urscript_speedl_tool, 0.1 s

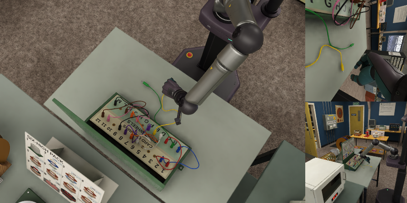R 97 1273 503, 32 76 56, -92 10 38, 10, tips 15 29 125, 15 64 125, 6 43 75, -10 40 66, -21 39 59. Base. Camera 2192, -1 95 32, 100 1 0

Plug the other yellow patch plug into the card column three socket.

speedl(in_tool([0.020, 0.058, 0.107, 0.42, -0.14, 0.76]), a=5)
rq_move(229)
set_thumb([0.000, 0.000, 0.000])
set_index([0.000, 0.000, 0.000])
set_middle([0.000, 0.000, 0.000])
set_ring([0.000, 0.000, 0.000])
set_little([0.000, 0.000, 0.000])
set_base([0.000, 0.000, 0.00])
